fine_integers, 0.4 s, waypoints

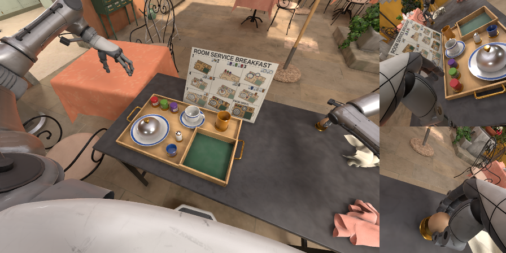R 732 -544 873, 0 0 -100, 86 -52 0, 34, tips 14 23 134, 26 73 135, 7 73 135, -11 47 60. L 629 491 1052, 0 0 -100, -16 99 0, 95, tips 10 5 134, 26 -106 136, 6 -107 135, -11 -44 71. Base. Head 14 54. Camera 127 18 1458, 56 14 -82, 25 -97 0
73199,-54406,87259,-27346,-15453,36,3406,1406,2293,13376,2552,7338,13524,701,7300,13498,-1072,4664,6003,62854,49075,105217,2496,-31291,48,9512,952,476,13401,2557,-10646,13553,640,-10666,13537,-1056,-4381,7093,0,0,0,2505,9489

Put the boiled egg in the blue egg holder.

73227,-54445,88541,-27259,-15550,142,1988,1404,3097,13204,2493,6948,13520,686,6925,13460,-1072,4673,6084,62864,49162,105167,2497,-31291,45,9506,916,471,13399,2528,-10732,13549,639,-10651,13537,-1058,-4380,7102,-8,15,0,2497,9487
